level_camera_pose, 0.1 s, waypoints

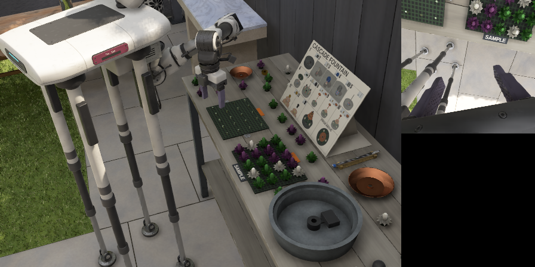R -44 865 1338, 0 100 0, 64 -1 -77, 79. Base. Camera 1959, -6 60 80, 99 10 0
R489716585500600500564499423079 B500500500

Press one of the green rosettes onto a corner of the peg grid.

R494721596500600500562500422039 B499500500
